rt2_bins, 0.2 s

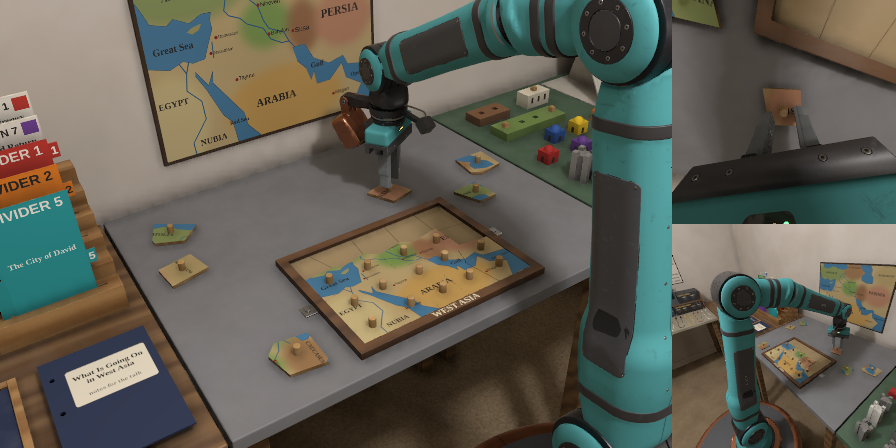R 613 225 40, 0 0 -100, -82 57 0, 28. Camera -534 419 702, 83 -6 -55, -11 -99 -6

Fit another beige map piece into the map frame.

0 128 128 121 128 128 128 189
